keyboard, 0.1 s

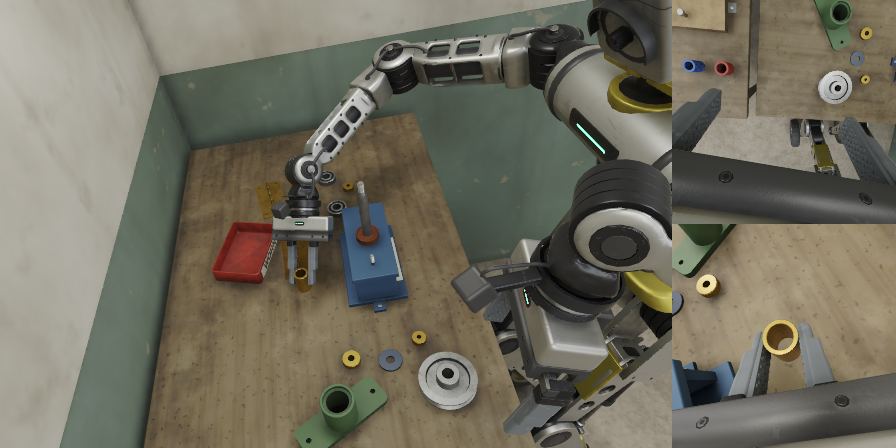R -174 789 634, -11 71 -69, -99 1 17, 26. L 103 480 258, -28 96 1, 4 0 100, 110. Base. Camera 1648, -10 71 70, 99 14 0

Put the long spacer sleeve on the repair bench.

R> f13 x26
